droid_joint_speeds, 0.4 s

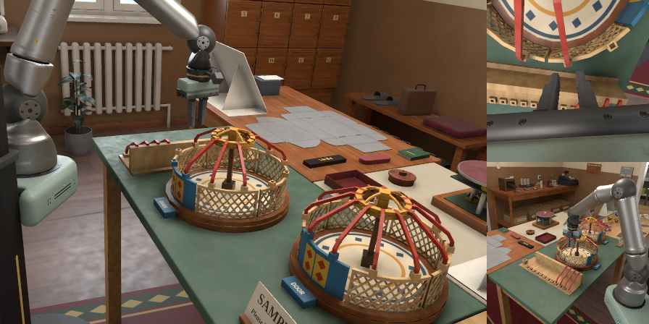R joints 37 16 -26 113 8 53 60, 267 -378 164, 0 0 -100, -80 60 0, 22. Torso joints 484. Base. Camera -963 -712 596, 91 14 -39, 19 -98 10

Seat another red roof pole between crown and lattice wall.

[-0.52, -0.02, 0.11, 0.35, -0.01, -0.35, 0.94, 0.80, 0.000, 0.000, 0.000, 0.000]
